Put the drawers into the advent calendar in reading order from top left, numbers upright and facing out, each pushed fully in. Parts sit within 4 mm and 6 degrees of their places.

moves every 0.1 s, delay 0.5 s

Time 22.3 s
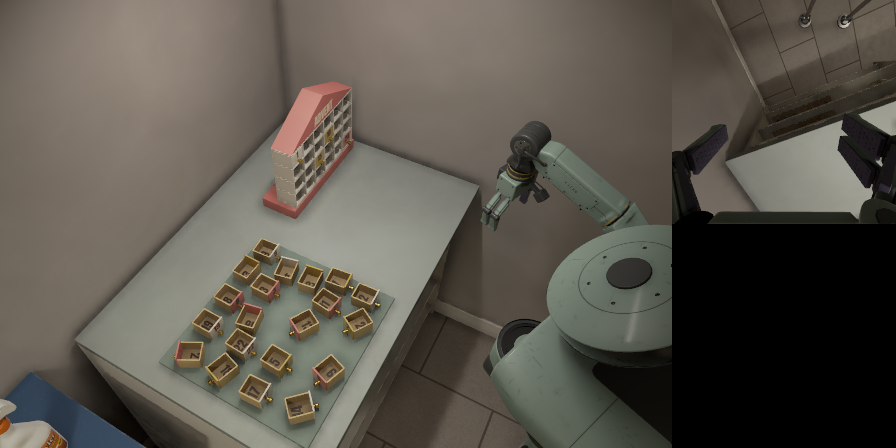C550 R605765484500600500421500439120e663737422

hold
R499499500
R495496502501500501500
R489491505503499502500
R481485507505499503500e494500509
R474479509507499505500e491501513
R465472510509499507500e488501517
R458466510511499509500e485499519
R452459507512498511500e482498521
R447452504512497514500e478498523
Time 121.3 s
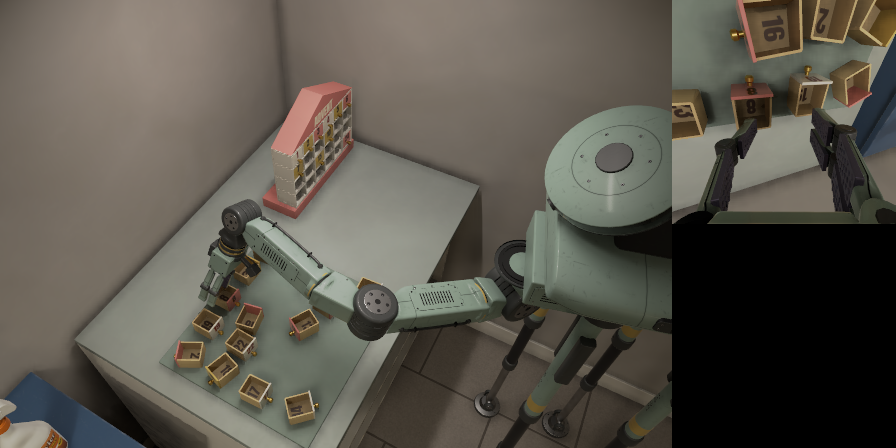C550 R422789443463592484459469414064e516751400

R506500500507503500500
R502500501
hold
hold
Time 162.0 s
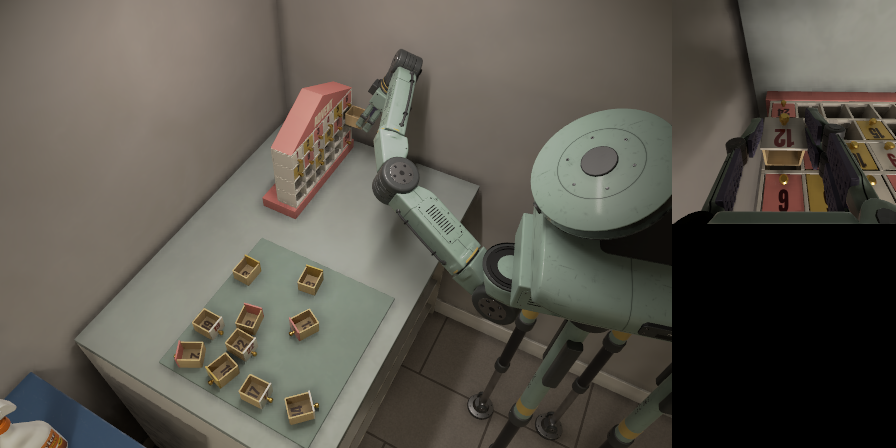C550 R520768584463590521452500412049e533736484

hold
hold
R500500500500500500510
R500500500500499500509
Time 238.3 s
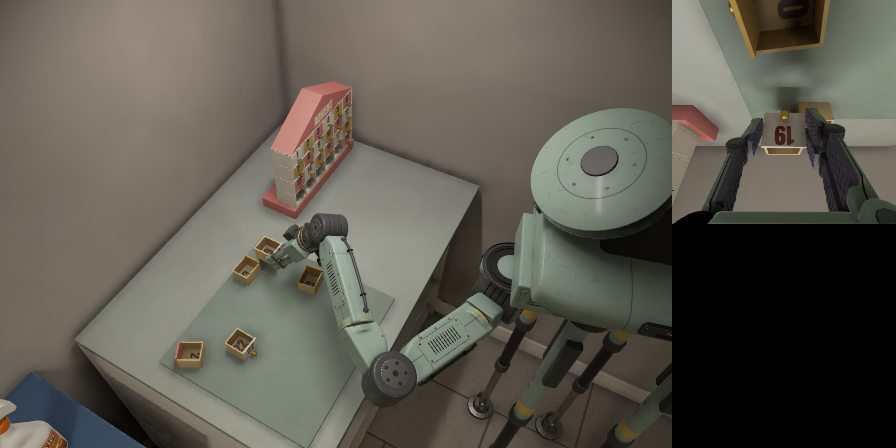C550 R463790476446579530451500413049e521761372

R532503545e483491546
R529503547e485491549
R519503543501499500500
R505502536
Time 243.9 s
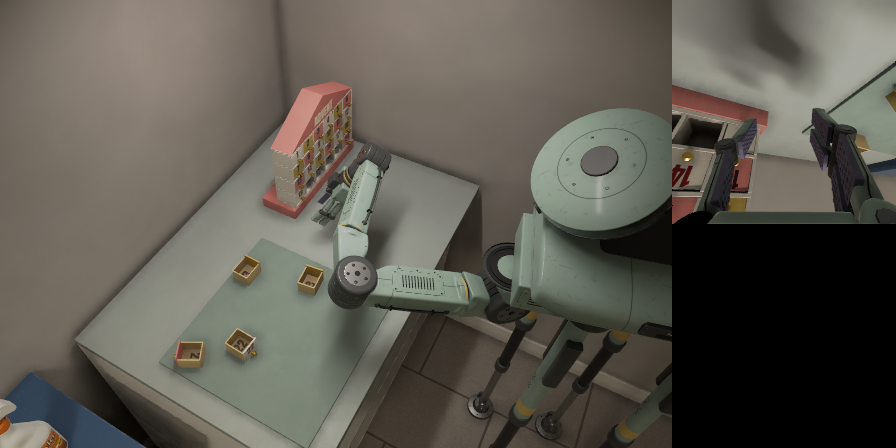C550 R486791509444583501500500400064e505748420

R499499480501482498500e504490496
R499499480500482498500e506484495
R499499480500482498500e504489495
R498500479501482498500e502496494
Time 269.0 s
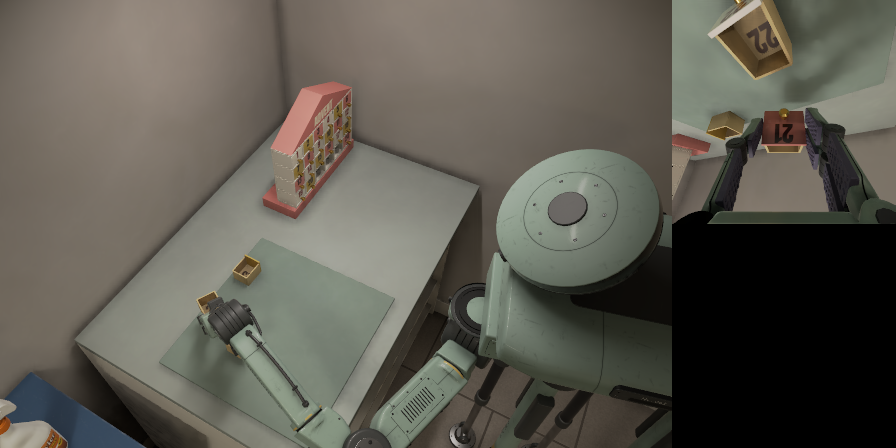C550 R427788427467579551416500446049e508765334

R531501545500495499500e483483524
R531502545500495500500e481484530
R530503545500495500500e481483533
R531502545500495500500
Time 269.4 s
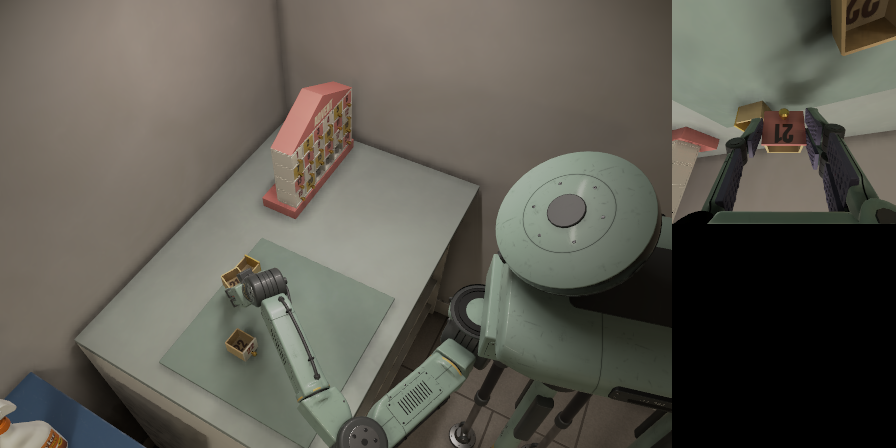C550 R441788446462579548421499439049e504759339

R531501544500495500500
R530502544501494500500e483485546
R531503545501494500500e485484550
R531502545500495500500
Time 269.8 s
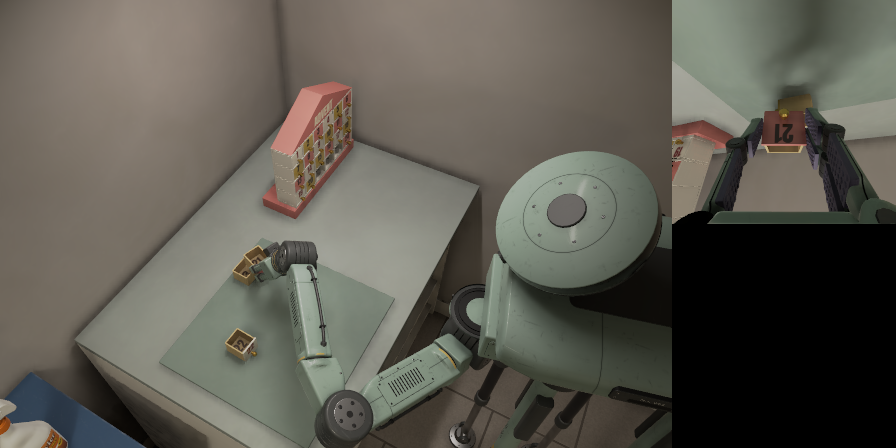C550 R454790466459579545426500433049e496751352

R530502544500495500500
R531501544500495500500e493490558
R532502545500495500500e498489560
R531501545501495500500e501495560
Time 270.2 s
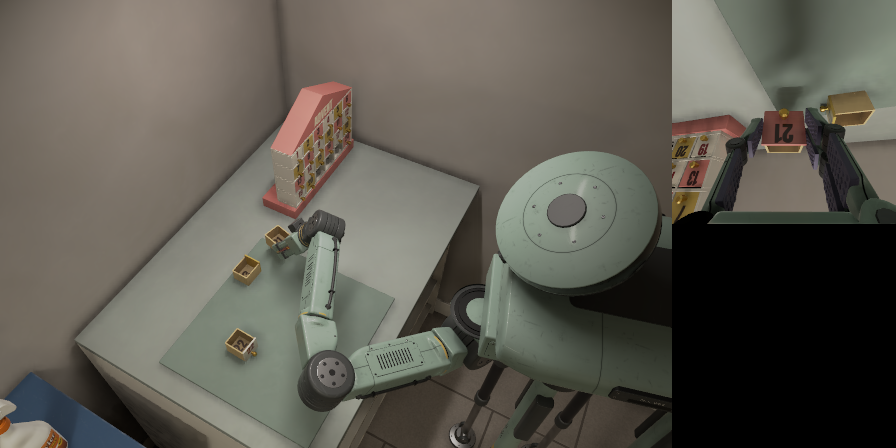C550 R467790485455579542432500427049e489745372

R530502544501495500500e500511561
R531502545500495500500e504513563
R531503545500494500500e511507562
R529502545500494500500e517501559
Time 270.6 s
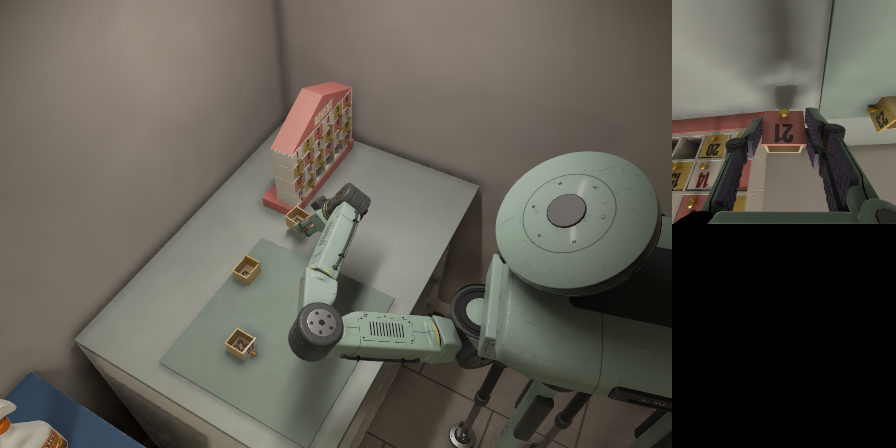C550 R481791503452579538438500422049e486740396

R527502547501495500500e521501556
R517501543501497500500e520503546
R504501537501498500500e516503533
R496500525e510504521
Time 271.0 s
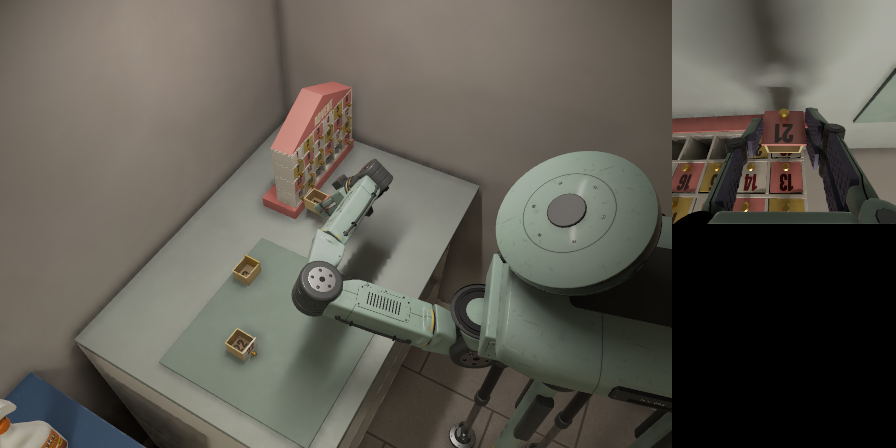C550 R492792520450579535443500418049e487743416

R496500511
hold
hold
hold
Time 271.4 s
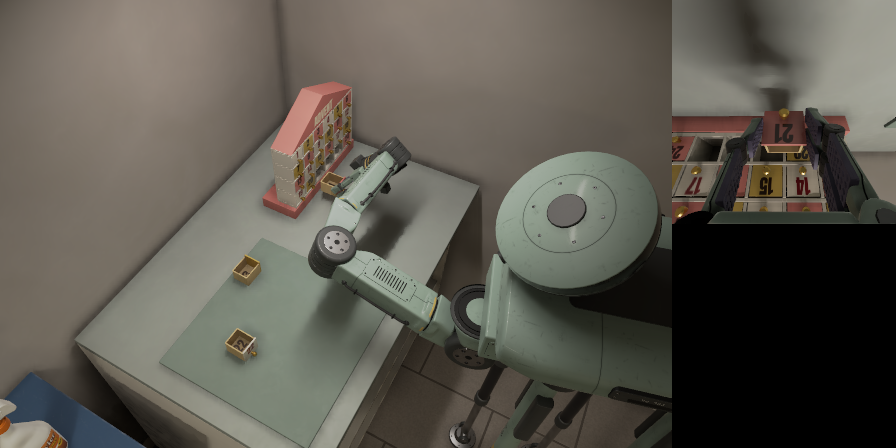C550 R503793541447579530450500413049e497744443

R493499503500500501500
R487499506
R484500509
R482501510
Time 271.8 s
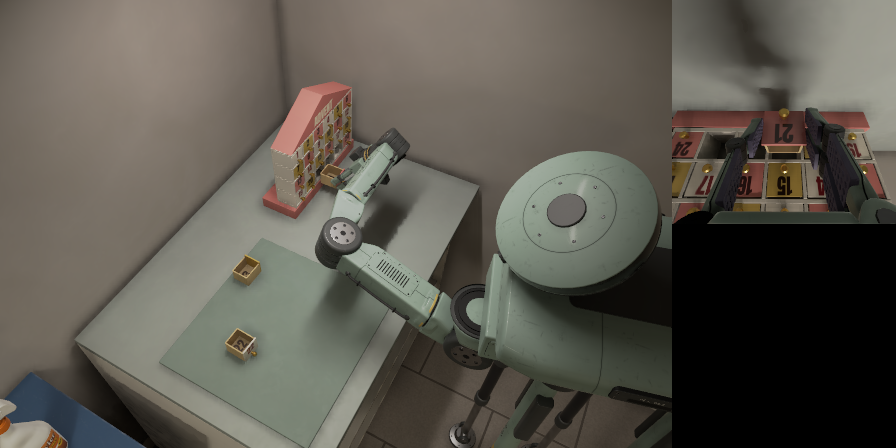C550 R502793546447579531451500413049e498745444

R481501510
R482501509e501501502
R489500506
hold
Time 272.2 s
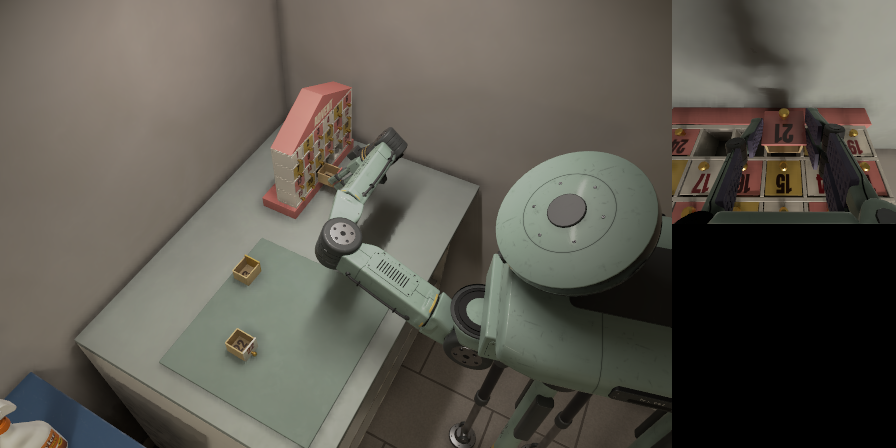C550 R499793547446579530451500413049e498745445

hold
hold
R500500500500499500510
R500500500500499500509
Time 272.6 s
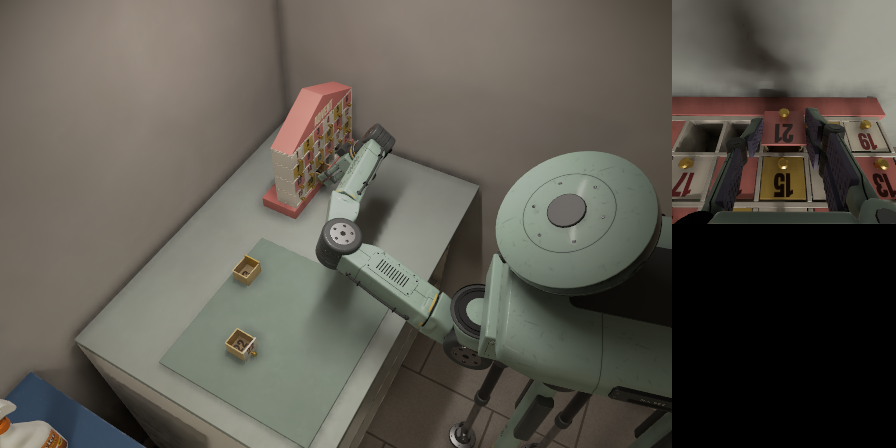C550 R491793551446579530451500413049e498747446

hold
hold
R502500499
R513500493
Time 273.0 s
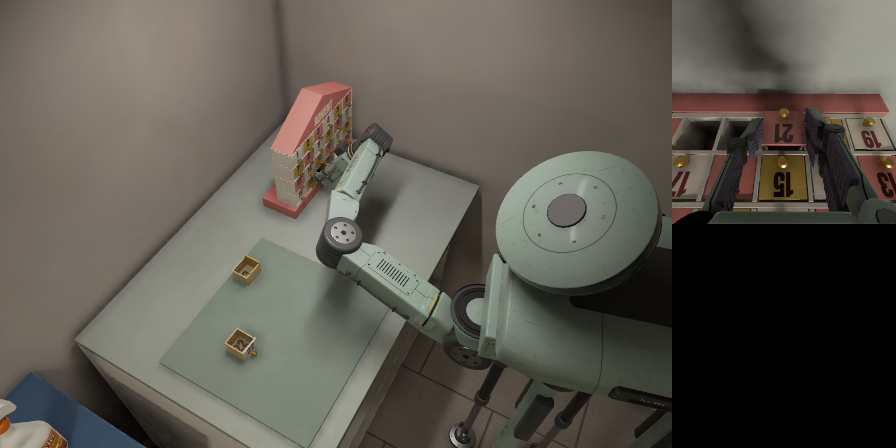C550 R491793552446579531451500413049e498747446

R524500488
R522499497
R512499510
R497500515e508500512
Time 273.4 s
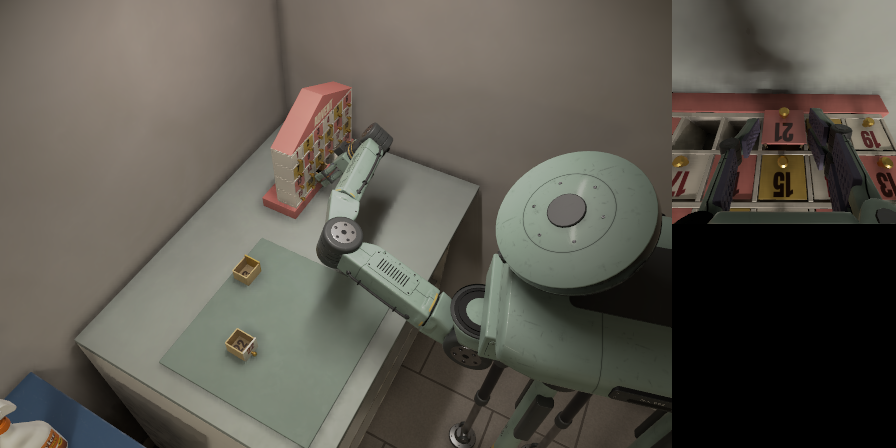C550 R491793552446579530451500413058e498747446

R485500514e505500507
R481500511e503501505
R484500509
R491500505
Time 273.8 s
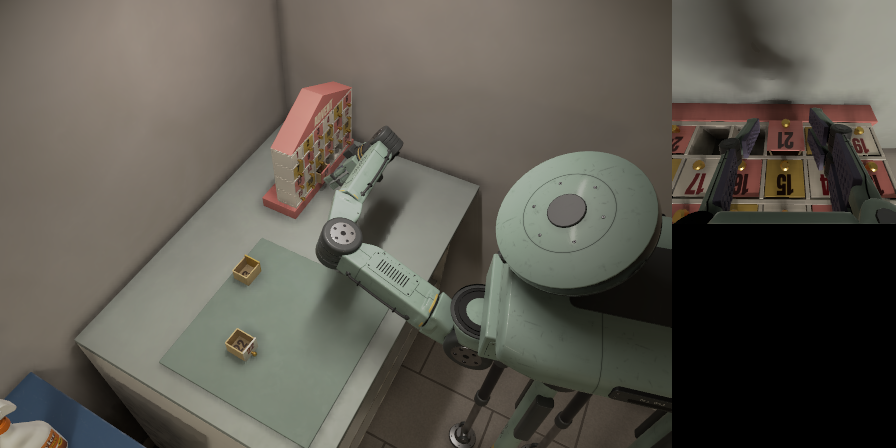C550 R499793550446578531451500413058e499747448

hold
hold
hold
R510497491500500500506
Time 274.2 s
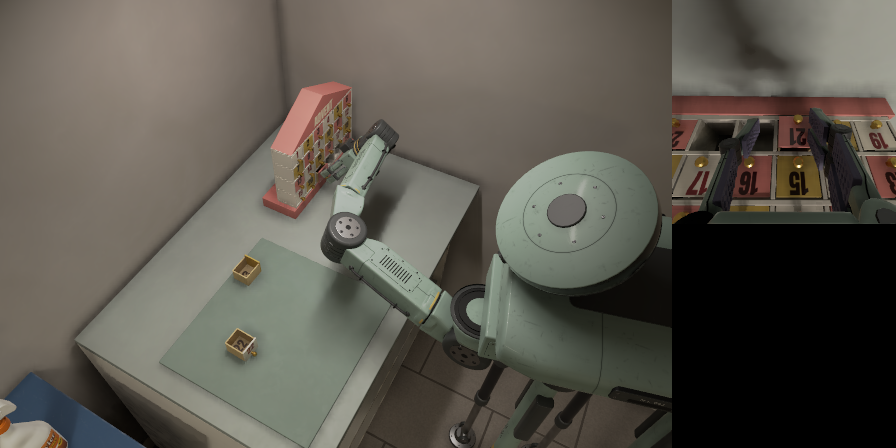C550 R493793555446579530452500413058e501747451

R519494480
R516493464e486489473
R504495452e480489460
R491498445500501500500e477491450
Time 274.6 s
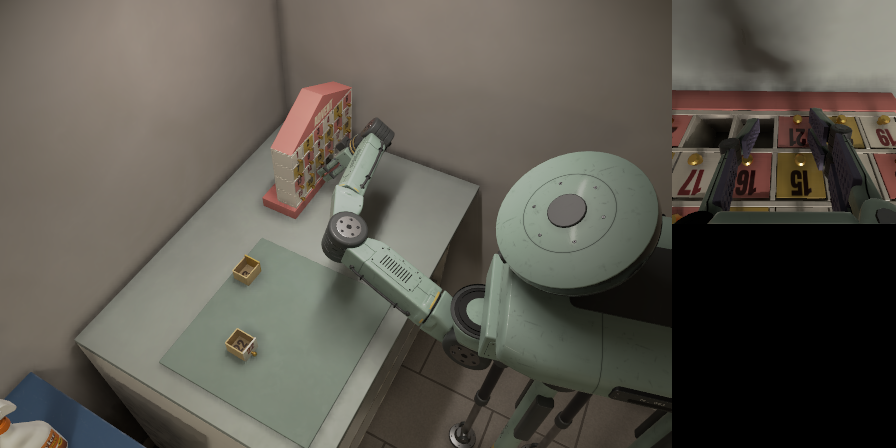C550 R492793556446579530452500413058e501747451

R484499446e479495448
R480500446e482497446
R480500446e485498444
R479500445e489499443
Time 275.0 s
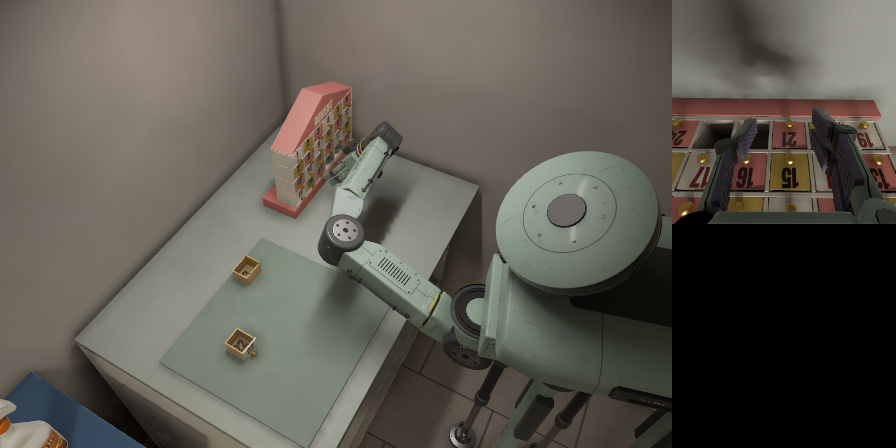C550 R497791548446579530451500413064e498745445

R479500446e493499443
R479500444499500500500
R479499444499501500500
R479500445e504507438
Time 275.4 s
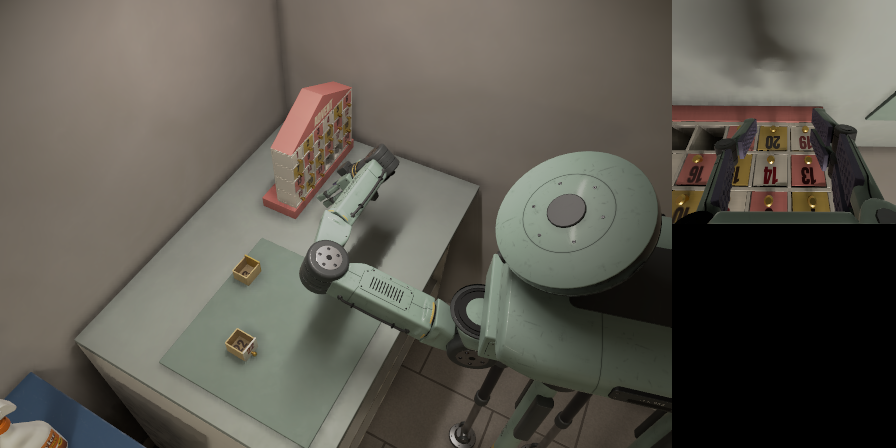C550 R491790523446578532450501413064e487742417

R480500447e509505440
R480500446e514506440
R480499446499500499500e518509440
R480500446e521513443
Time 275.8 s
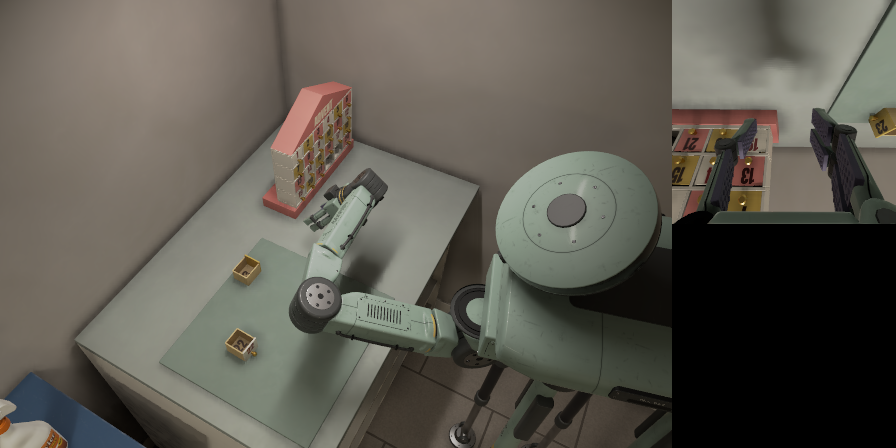C550 R483790503446578532450500413064e485742398

R479500446e525515443
R480500447500501500500e530515445
R480500447e533515450
R479499446e535516454
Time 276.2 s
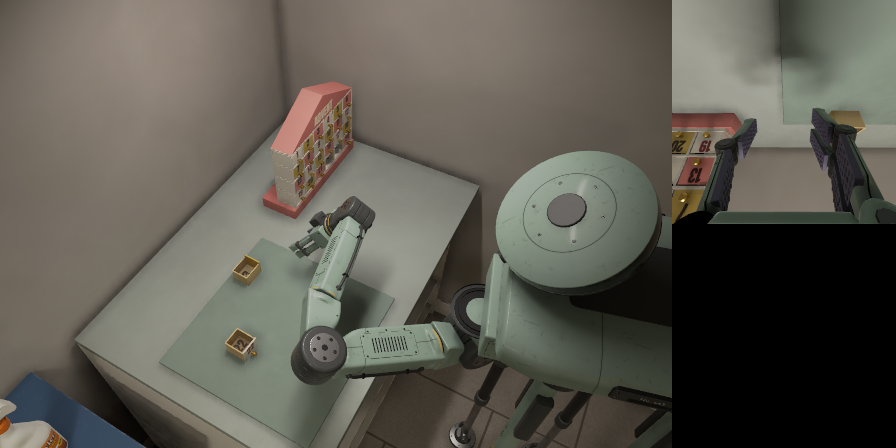C550 R474790480446578532449500414064e489745372

R480500447e536516459
R480500446499500500500
R480500447
R479499446e535517472
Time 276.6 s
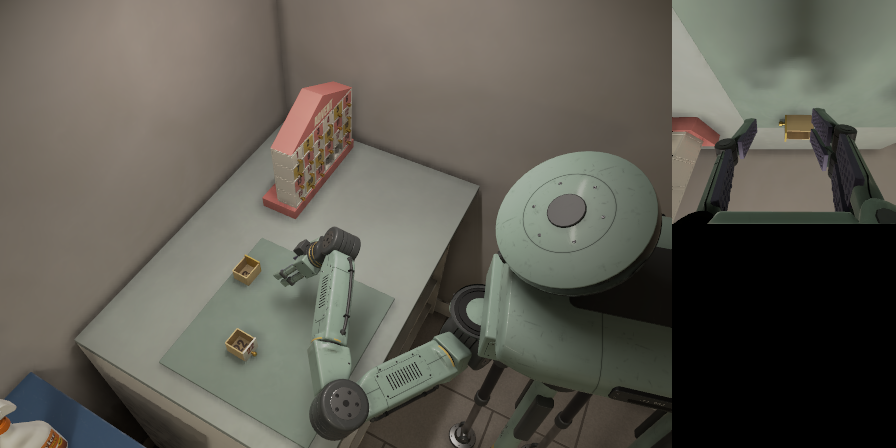C550 R466790457447579532448500414064e499752347

R481499449500500500500e532514478
R483500454e527512483
R487501465e520507489
R492500480499500500500e509505495
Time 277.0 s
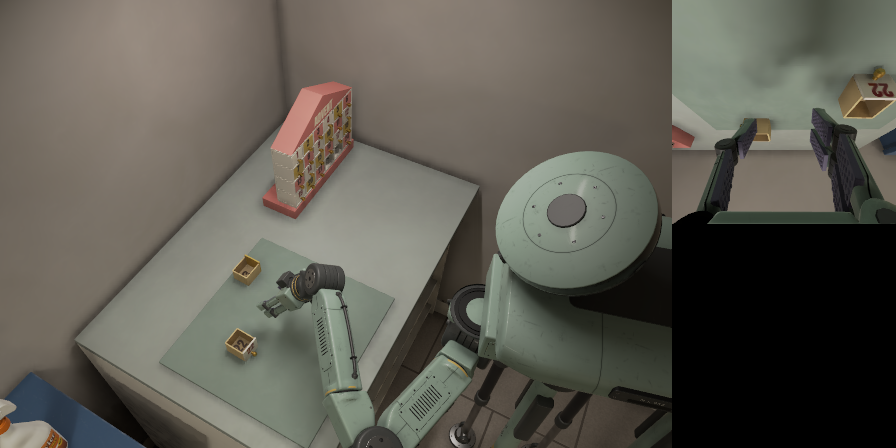C550 R456789431448579532448500415064e518761326

Re502501499
R500499500
R500501500
hold
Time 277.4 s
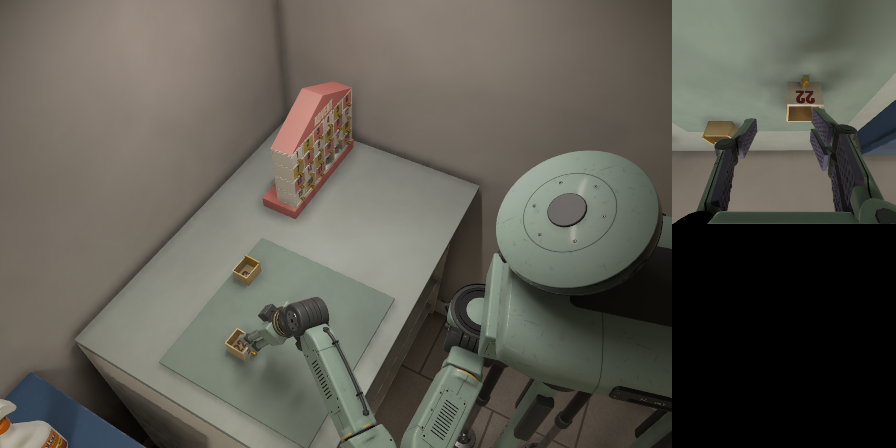C550 R449789413448579533447500415064e528766319

hold
R499515501
R497529502
R497535502
